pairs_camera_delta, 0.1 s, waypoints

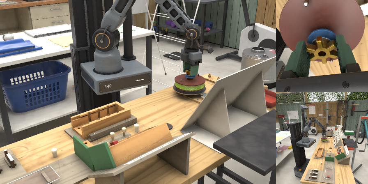R 253 -101 1465, 2 91 41, 48 36 -80, 44. Base. Camera 630, -2 -91 -41

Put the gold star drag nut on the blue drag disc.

position x=+0 y=+1 z=+0 rotation rx=+0.0 ry=+0.8 rz=+0.3 grip=+11 | base forward=+0 left=+0 turn_left=+0.0
